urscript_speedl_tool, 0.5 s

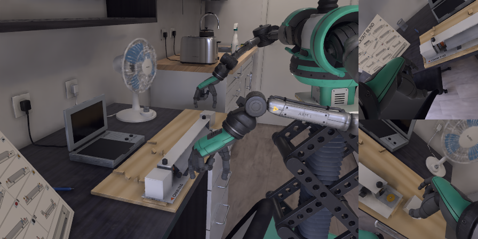R 118 396 1337, 2 99 -11, -97 5 22, 44, tips 15 6 125, 15 87 125, 6 43 74, -10 40 66, -21 39 59. L 74 390 694, 2 100 0, 100 -2 -9, 44, tips 15 -6 125, 14 -86 126, 7 -44 74, -10 -40 66, -21 -39 59. Base. Camera 511, 0 33 94, 100 0 0

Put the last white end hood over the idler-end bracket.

speedl(in_tool([-0.037, -0.013, 0.036, -0.07, -0.16, 0.39]), a=5) # right
rq_move(132) # right
set_thumb([0.000, 0.000, 0.000]) # right
set_index([0.000, 0.000, 0.000]) # right
set_middle([0.000, 0.000, 0.000]) # right
set_ring([0.000, 0.000, 0.000]) # right
set_little([0.000, 0.000, 0.000]) # right
speedl(in_tool([0.000, 0.000, 0.000, 0.00, 0.00, 0.00]), a=5) # left
rq_move(138) # left
set_thumb([0.000, 0.000, 0.000]) # left
set_index([0.000, 0.000, 0.000]) # left
set_middle([0.000, 0.000, 0.000]) # left
set_ring([0.000, 0.000, 0.000]) # left
set_little([0.000, 0.000, 0.000]) # left
set_base([0.000, 0.000, 0.000])
